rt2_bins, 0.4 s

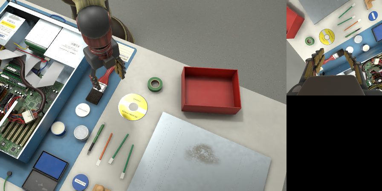R 770 -77 212, 6 2 -100, 28 -96 -1, 75. Camera 1207 -136 1032, -38 16 -91, 35 94 2

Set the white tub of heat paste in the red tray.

0 161 68 99 130 123 149 110
